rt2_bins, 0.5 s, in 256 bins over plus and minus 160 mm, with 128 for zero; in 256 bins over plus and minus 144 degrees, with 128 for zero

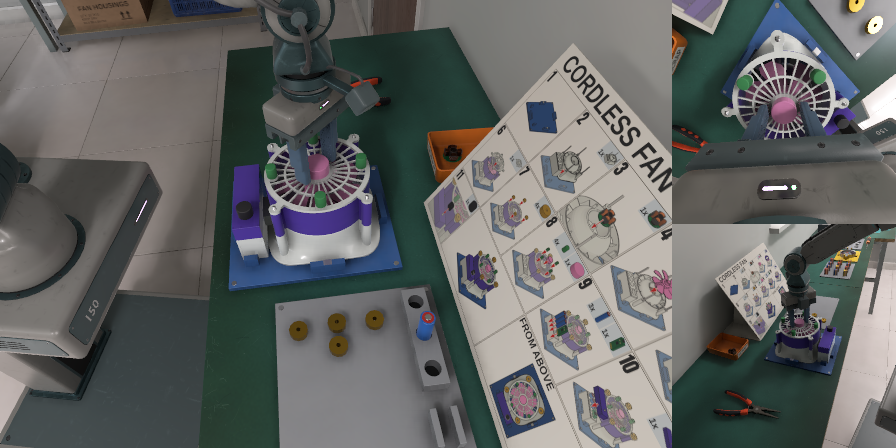R 512 98 122, 0 -1 -100, -53 -85 0, 46. Camera 605 -335 542, -10 61 -78, 99 10 -5

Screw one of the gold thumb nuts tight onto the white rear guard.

0 136 91 154 128 128 160 172
